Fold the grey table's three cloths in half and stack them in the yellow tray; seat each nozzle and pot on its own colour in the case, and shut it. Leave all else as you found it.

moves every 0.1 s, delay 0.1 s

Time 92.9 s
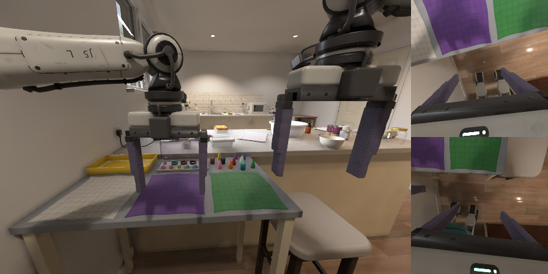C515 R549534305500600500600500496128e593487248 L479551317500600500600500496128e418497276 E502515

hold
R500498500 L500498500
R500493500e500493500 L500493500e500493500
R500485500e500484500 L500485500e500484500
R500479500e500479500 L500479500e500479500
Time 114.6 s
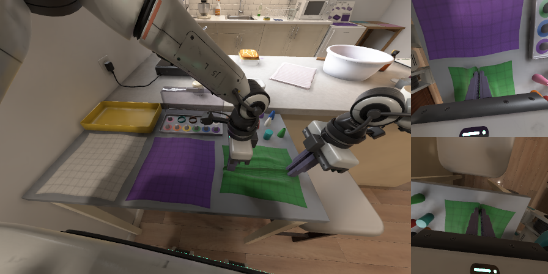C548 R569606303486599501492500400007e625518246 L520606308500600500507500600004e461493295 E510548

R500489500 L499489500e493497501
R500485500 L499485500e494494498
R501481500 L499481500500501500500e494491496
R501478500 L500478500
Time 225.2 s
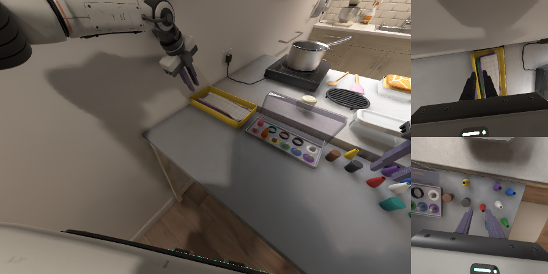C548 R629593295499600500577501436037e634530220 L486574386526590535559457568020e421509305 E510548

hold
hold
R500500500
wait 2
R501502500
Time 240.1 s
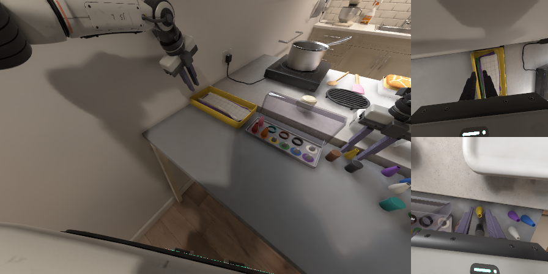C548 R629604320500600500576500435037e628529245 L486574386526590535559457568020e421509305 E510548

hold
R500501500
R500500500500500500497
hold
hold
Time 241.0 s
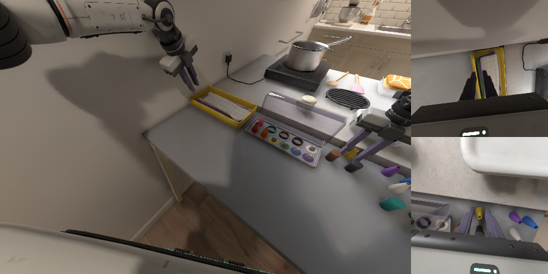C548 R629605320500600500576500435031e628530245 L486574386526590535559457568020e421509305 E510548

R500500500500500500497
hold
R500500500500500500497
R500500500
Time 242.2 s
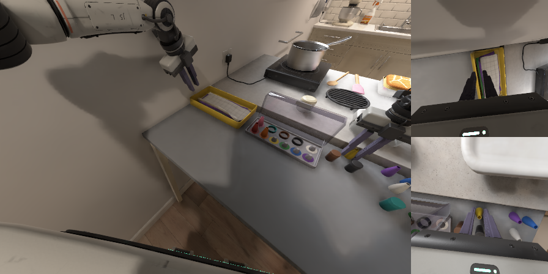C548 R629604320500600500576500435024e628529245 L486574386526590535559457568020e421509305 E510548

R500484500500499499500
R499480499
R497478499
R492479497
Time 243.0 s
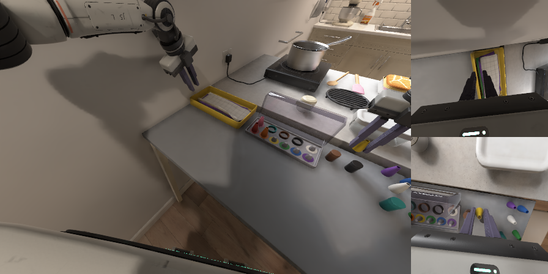C548 R620589316501600501577500436024e629525241 L486574386526590535559457568020e421509305 E510548

R464498496
R462500504
R461500511
R462500517
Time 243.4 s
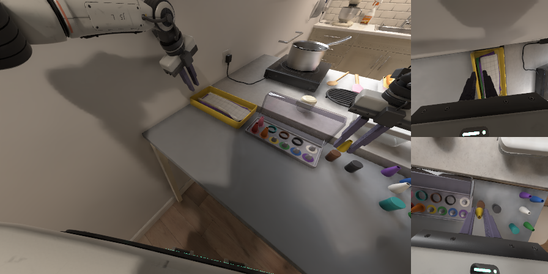C548 R604589317501600500577499436024e626523246 L486574386525590535559457568020e421509305 E510548

R462500520
R462501521
R463501521e480493528
R463500521
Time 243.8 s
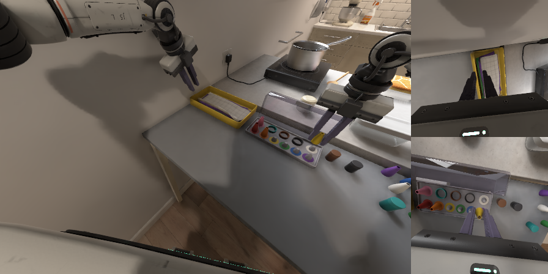C548 R588589326501600500577499436024e618521258 L486574386525590535559457568020e421509305 E510548

R463500520
R466503519
R470506517
R476508513
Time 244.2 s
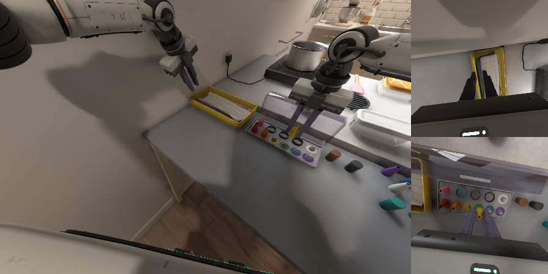C548 R573590334501600500577499436024e609520269 L486574386525590535559457568020e421509305 E510548

R482509510
R488507507
R493505504
hold
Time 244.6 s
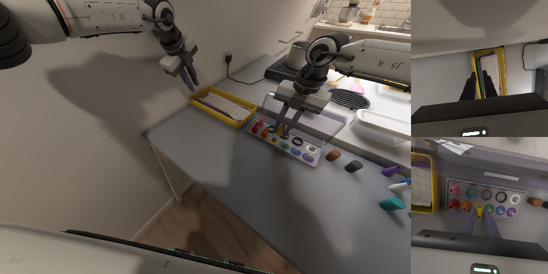C548 R567593337501600500577499436024e605522273 L486574386525590535559457568020e421509305 E510548

hold
hold
hold
hold
R500502501
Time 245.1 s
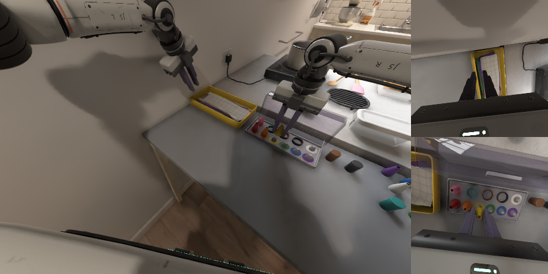C548 R567593337501600500577500436024e605522273 L486574386526590535559457568020e421509305 E510548

R500503501
R501505501500500501500
R501506501
R501506500
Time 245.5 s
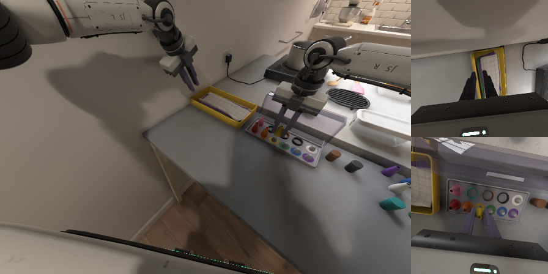C548 R567595338500600500577500436024e605523273 L486574386526590535559457568020e421509305 E510548

R500506500
R500506500
R500505500
R500505500
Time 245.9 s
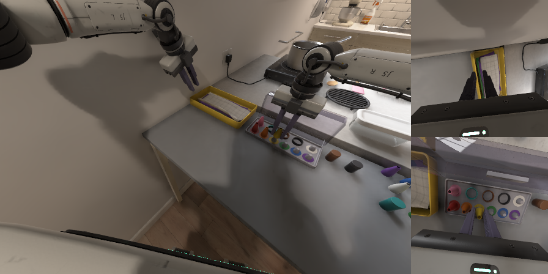C548 R567598338500600500577500436024e605524273 L486574386526590535559457568020e421509305 E510548

R500506500
R500506500
R499506500
R499506500
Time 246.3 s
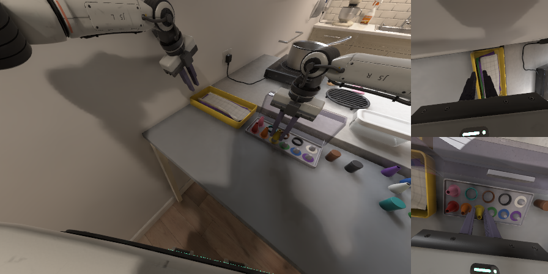C548 R567600338500600500577500436024e605525273 L486574386526590535559457568020e421509305 E510548

R500506500
R501505500
R501505500
R501504500
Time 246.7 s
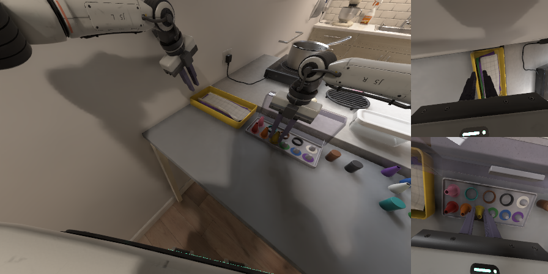C548 R567603338499600500577501436024e605526273 L486574386526590535559457568020e421509305 E510548

R501503500
R501503500
hold
hold
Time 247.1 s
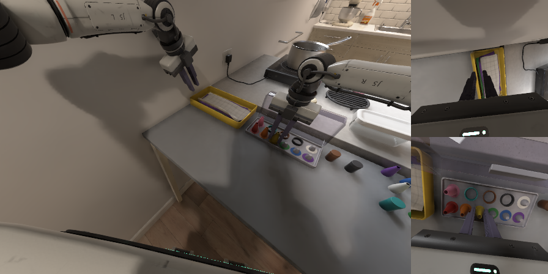C548 R567603338499600500577501436024e605527273 L486574386526590535559457568020e421509305 E510548

R500500500
hold
hold
hold
R500500500500500500505
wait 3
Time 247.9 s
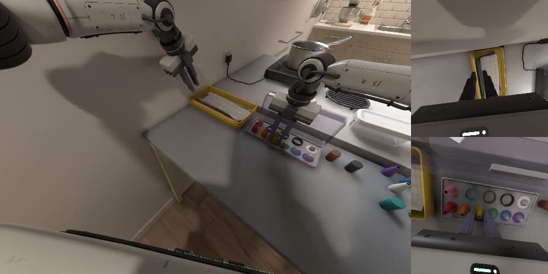C548 R567603338500600500577500436024e605526273 L486574386526590535559457568020e421509305 E510548

hold
hold
R501499501
R501497501
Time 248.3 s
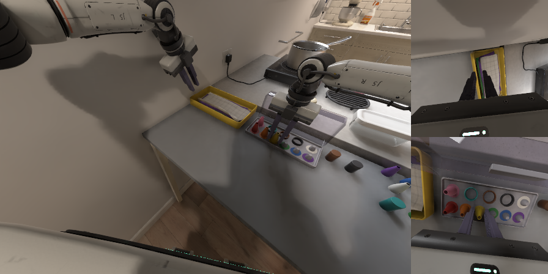C548 R567603338500600500577500436029e605526273 L486574386526590535559457568020e421509305 E510548

R500491500
R500486499
R501482499499500500500
R502480498
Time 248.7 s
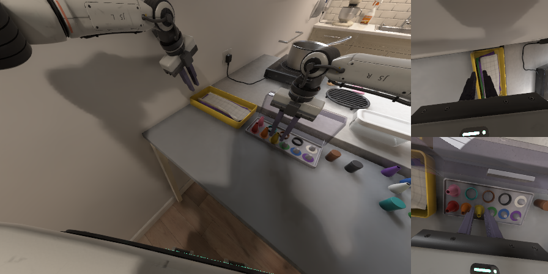C548 R567598338500600500577500436029e605524273 L486574386526590535559457568020e421509305 E510548

R505481495
R511483491
R517487485
R523491480
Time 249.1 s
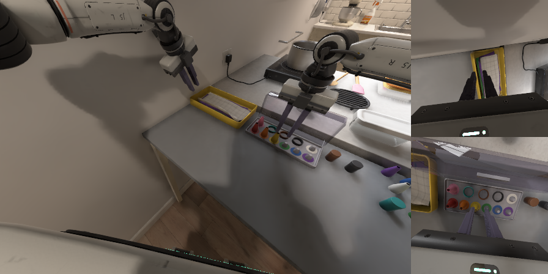C548 R572590334500600500577500436029e609521269 L486574386526590535559457568020e421509305 E510548

R527496475
R530499472500500500503
R532499471
R532499471e522500467
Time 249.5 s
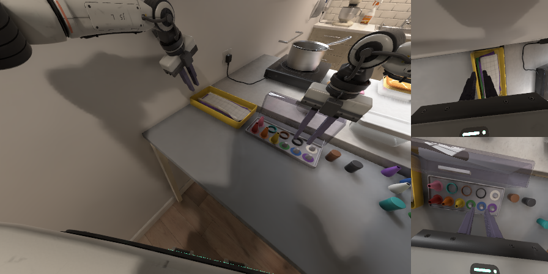C548 R585589322500600500577501436029e620522256 L486574386526590535559457568020e421509305 E510548

R532500471
R532501471499500500504
R532501471
R532500471
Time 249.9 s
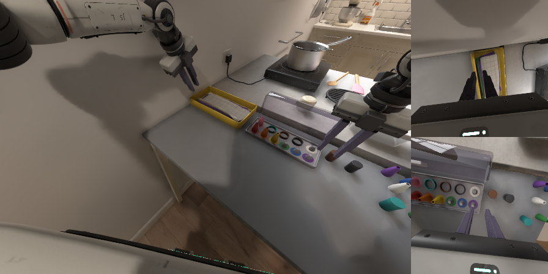C548 R599589310499600500577500436033e629524240 L486574386526590535559457568020e421509305 E510548

R532499471
R532499471
R532500472
R531500471499500499503
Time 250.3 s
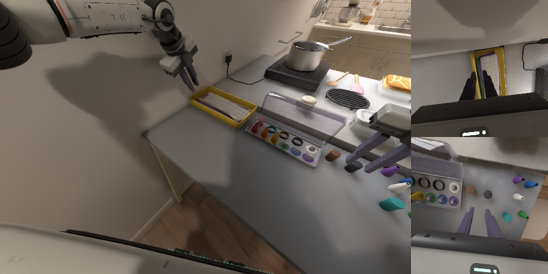C548 R613589297499600500577501436033e633528225 L486574386526590535559457568020e421509305 E510548

R531500471
R532500471500500500504
R532500471
R531501472
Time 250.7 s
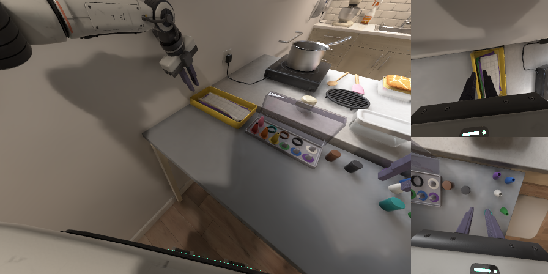C548 R626589284499600500577501436037e635533210 L486574386526590535559457568020e421509305 E510548

R529503474499500499500
R527505476
R522506481
R516507485
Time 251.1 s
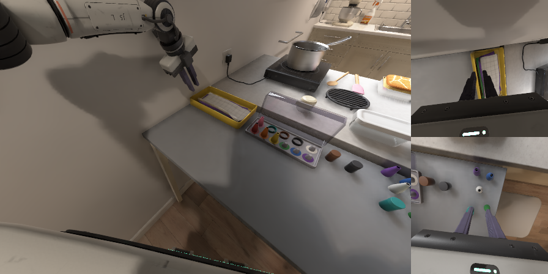C548 R638591274500600500577500436037e634537200 L486574386526590535559457568020e421509305 E510548

R510507490
R506505495
R503502498
hold
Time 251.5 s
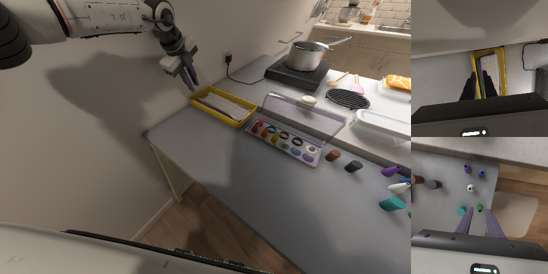C548 R641593271500600499577500436037e633538198 L486574386526590535559457568020e421509305 E510548

hold
hold
R499502500
R499505500
R500509499
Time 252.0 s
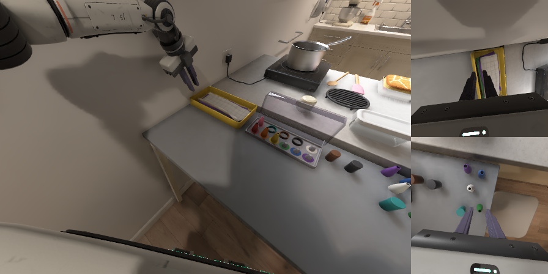C548 R641594271500600499577499436037e633538198 L486574386526590535559457568020e421509305 E510548

R500513498
R500516498501500500500e498505495
R500518499e498505496
R500517500e499503498
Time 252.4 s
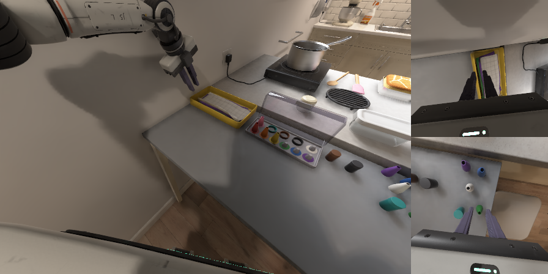C548 R641600270500600500577500436037e633539196 L486574386525590535559457568020e421509305 E510548

R500514500e500501499
R500510500
R500506500
R500503500
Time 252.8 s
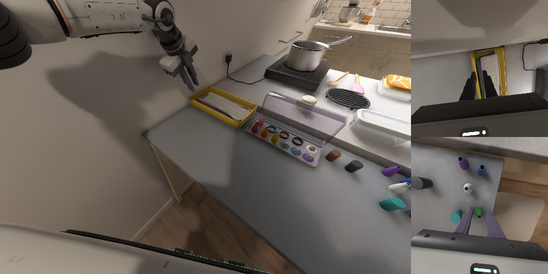C548 R641605270500600500577500436037e633539196 L486574386526590535559457568020e421509305 E510548

hold
hold
R500500500500501500497
hold
R500500500500500500500
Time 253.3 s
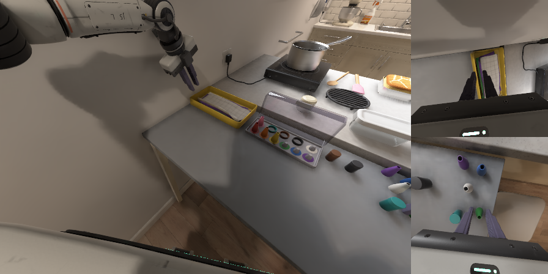C548 R641605270500600500576500435037e633540196 L486574386526590535559457568020e421509305 E510548

hold
hold
R500500500500500500497
hold
